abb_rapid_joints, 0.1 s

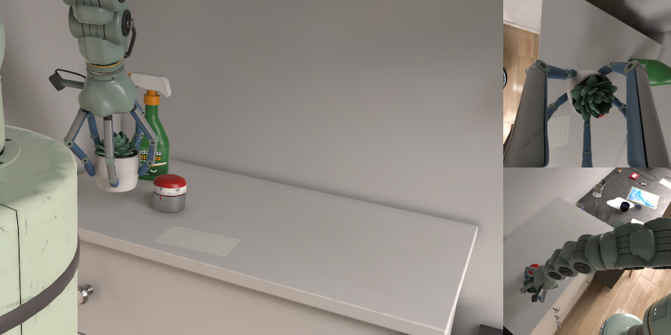R joints 6 20 -24 16 30 9 58, 636 248 90, 37 15 -92, 73 -66 19, 78, tips 0 -42 191, 43 -14 191, 29 39 191, -27 37 191, -41 -13 191. Torso joints 357. Camera -255 -397 431, 88 38 -29, 41 -91 8
MoveAbsJ [5.5,20.3,-23.9,15.9,30.4,8.9,57.5], vmax, fine, tool0;
g_MoveTo 78.0;
Set_thumb [0.0,-41.7,191.0];
Set_index [43.5,-14.1,190.8];
Set_middle [28.5,39.2,190.9];
Set_ring [-26.7,36.7,190.9];
Set_little [-41.4,-13.4,190.8];
Set_torso [356.9];

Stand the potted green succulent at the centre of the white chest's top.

MoveAbsJ [5.3,19.2,-23.7,16.1,32.9,9.9,55.6], vmax, fine, tool0;
g_MoveTo 63.0;
Set_thumb [0.0,-21.9,186.4];
Set_index [14.6,-4.5,184.1];
Set_middle [11.5,15.6,184.6];
Set_ring [-8.7,12.1,183.6];
Set_little [-14.1,-5.0,184.3];
